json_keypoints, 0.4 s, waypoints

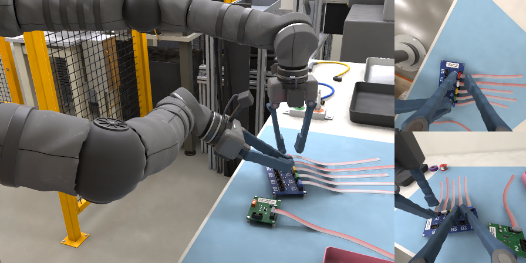R 694 74 55, 86 -2 -51, -3 -100 0, 0. L 724 154 53, 4 0 -100, 100 -3 4, 22. Camera 497 -659 505, 2 90 -44, 100 -4 -3
{"right": {"points": [590.8, 77.0, 115.7, 694.6, 84.2, 55.1, 694.0, 64.2, 55.1]}, "left": {"points": [718.9, 153.7, 173.4, 744.7, 153.1, 54.3, 703.0, 154.2, 52.6]}}

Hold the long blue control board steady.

{"right": {"points": [594.6, 78.5, 104.5, 698.9, 84.8, 44.6, 698.1, 64.1, 44.7]}, "left": {"points": [717.5, 153.2, 168.2, 743.2, 152.6, 49.1, 701.6, 153.8, 47.4]}}
